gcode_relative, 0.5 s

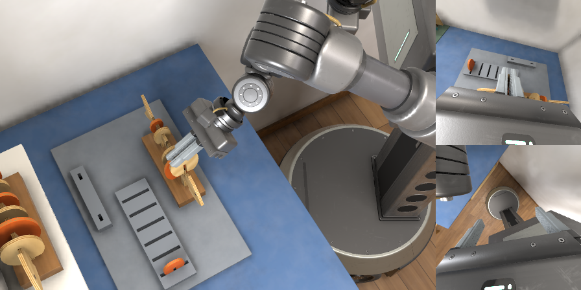R 275 61 388, 1 -23 -97, -9 -97 23, 110. L 567 250 216, 72 40 -57, 48 -87 0, 6. Base. Camera 495 737 1277, -1 -44 -90, -100 0 1

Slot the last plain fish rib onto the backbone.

T2 G91 G1 X-0.8 Y0.1 Z-21.8 A0.0 B0.0 C1.0 S0.5
